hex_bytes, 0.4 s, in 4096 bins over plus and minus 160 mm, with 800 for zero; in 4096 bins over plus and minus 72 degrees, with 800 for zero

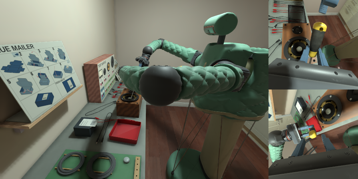R 49 287 1007, -32 75 -58, 36 66 66, 56. L 10 374 935, 34 70 62, 88 0 -48, 26. Base. Camera 1443, 0 40 92, 100 -1 0

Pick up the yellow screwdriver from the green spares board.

7F57FE8278008008007DA7F07FD7F9800800800FF1800800800
